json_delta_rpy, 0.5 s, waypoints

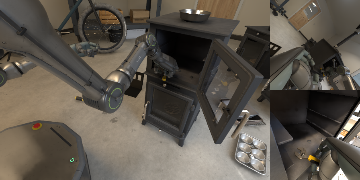R 751 -302 505, 28 13 -95, 46 -89 2, 19, tips 20 30 128, 21 81 130, 7 52 88, -12 49 78, -25 47 71. L 580 72 602, 0 -100 0, -100 0 1, 19, tips 20 -30 128, 20 -82 130, 7 -51 88, -12 -48 78, -26 -47 71. Camera 55 -580 921, 66 46 -59, 59 -81 3

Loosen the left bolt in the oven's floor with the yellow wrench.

{"right": {"position": {"x": -42.2, "y": -14.9, "z": -5.0}, "rotation": {"roll": 3.2, "pitch": -4.2, "yaw": -3.1}, "thumb": {"thumb_x": -0.1, "thumb_y": -0.1, "thumb_z": 0.0}, "index": {"index_x": 0.0, "index_y": 0.1, "index_z": 0.0}, "middle": {"middle_x": 0.0, "middle_y": 0.0, "middle_z": 0.1}, "ring": {"ring_x": -0.1, "ring_y": 0.0, "ring_z": 0.0}, "little": {"little_x": 0.4, "little_y": 0.1, "little_z": 0.1}}, "left": {"position": {"x": 0.0, "y": 0.0, "z": 0.1}, "thumb": {"thumb_x": -0.1, "thumb_y": 0.1, "thumb_z": 0.0}, "index": {"index_x": -0.3, "index_y": 0.2, "index_z": -0.2}, "middle": {"middle_x": 0.0, "middle_y": 0.0, "middle_z": -0.2}, "ring": {"ring_x": -0.1, "ring_y": 0.2, "ring_z": -0.7}, "little": {"little_x": 0.2, "little_y": 0.1, "little_z": -0.7}}}
